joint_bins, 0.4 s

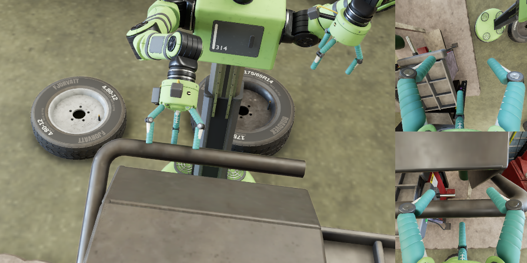R joints 111 11 -59 48 -131 78 -1, 730 -129 1572, 86 1 -50, 27 -86 43, 102. L joints 163 35 -128 70 -32 108 -44, 401 221 1572, 10 -22 -97, -97 -25 -5, 102. Torso joints 934. Camera 1470 -75 2590, -62 0 -79, -11 99 8

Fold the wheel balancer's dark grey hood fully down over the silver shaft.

126 122 126 113 127 117 123 155 127 128 128 127 128 128 128 255 128
